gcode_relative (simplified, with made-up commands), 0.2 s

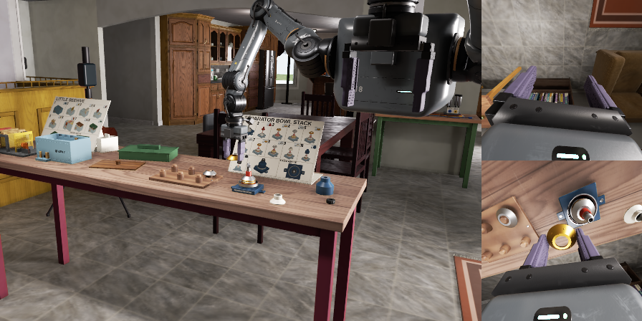R 24 -555 132, 0 0 -100, 0 100 0, 55. L 623 150 435, 0 0 -100, 0 100 0, 94. Base. Camera 1245 322 487, -80 -55 -24, -57 82 2

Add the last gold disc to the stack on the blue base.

T1 G91 G1 X-13.1 Y35.6 Z0.1 A0.0 B0.0 C0.0 S52.0
